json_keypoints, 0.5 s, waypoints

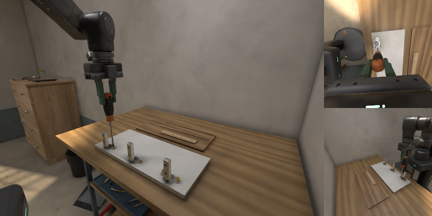R 419 176 1005, 0 0 -100, 97 23 0, 31. Base. Camera 248 -323 1120, 61 74 -28, 77 -64 -1
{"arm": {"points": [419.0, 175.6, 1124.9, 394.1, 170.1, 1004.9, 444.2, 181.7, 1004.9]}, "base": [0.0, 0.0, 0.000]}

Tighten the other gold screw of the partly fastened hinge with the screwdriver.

{"arm": {"points": [419.3, 175.4, 1123.3, 408.1, 193.0, 1003.2, 431.7, 157.6, 1003.3]}, "base": [-0.2, -0.1, 0.000]}
